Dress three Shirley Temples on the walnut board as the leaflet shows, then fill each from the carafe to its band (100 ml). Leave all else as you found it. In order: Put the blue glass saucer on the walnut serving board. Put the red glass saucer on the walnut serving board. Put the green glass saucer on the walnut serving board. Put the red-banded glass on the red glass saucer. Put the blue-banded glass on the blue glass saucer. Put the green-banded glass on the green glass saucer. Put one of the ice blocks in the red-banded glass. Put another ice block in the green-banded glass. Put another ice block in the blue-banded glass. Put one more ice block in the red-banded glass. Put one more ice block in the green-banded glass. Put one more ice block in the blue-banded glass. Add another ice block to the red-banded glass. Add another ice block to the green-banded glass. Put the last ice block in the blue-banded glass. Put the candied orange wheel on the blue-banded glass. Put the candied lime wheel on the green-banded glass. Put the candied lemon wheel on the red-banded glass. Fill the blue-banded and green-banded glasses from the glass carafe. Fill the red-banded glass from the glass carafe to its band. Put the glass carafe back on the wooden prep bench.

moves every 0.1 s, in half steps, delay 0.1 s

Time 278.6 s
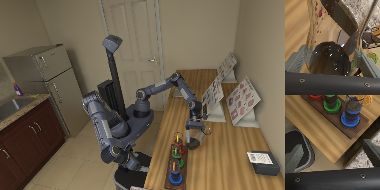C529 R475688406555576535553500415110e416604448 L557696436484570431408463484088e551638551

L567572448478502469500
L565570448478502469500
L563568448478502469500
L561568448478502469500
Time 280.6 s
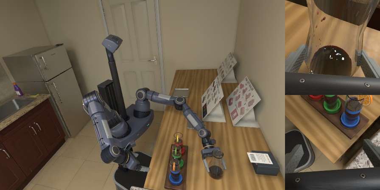C529 R475688406555576535553500415110e416604448 L583732414506550414400500493100e552682535

hold
hold
L499492510
L498474530
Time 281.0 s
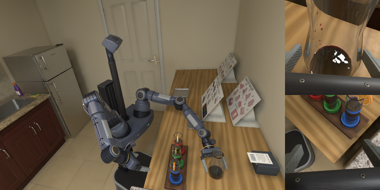C529 R475688406555576535553500415110e416604448 L583732414506550414400500493110e552682535

L497456552
L496442570e534440572
L492434577
L494424572
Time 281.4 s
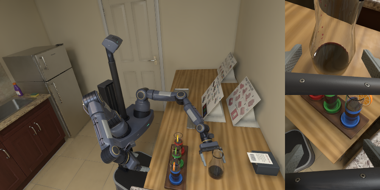C529 R475688406555576535553500415110e416604448 L583725423507550414400500492110e558673546

L494416562
L495410552
L495414544
L494426536
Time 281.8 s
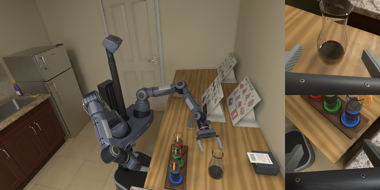C529 R475688406555576535553500415110e416604448 L582709436507550414400500492110e560656559

L495446526
L497472514
hold
hold
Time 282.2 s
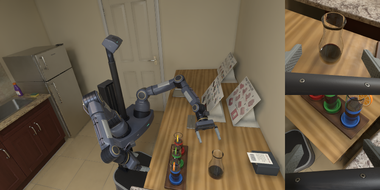C529 R475688406555576535553500415110e416604448 L581698441507550414400500492110e559648565

hold
hold
hold
hold
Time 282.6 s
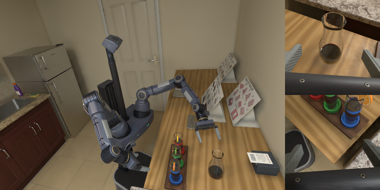C529 R475688406555576535553500415110e416604448 L581698441506550414400500493110e559648565

hold
hold
hold
hold
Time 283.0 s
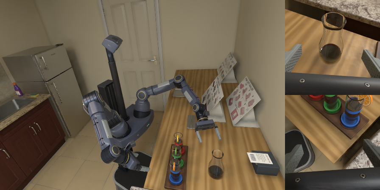C529 R475688406555576535553500415110e416604448 L581698441506550414400500493110e559648565

hold
hold
hold
hold
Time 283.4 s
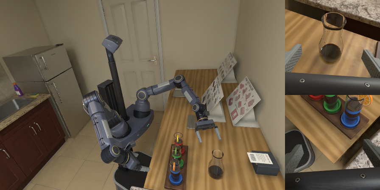C529 R475688406555576535553500415110e416604448 L581698441506550414400500493110e559648565

hold
hold
hold
hold
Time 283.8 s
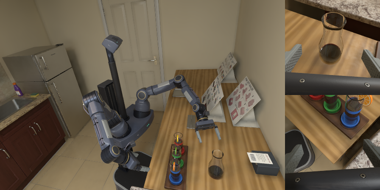C529 R475688406555576535553500415110e416604448 L581698441506550414400500493110e559648565

done
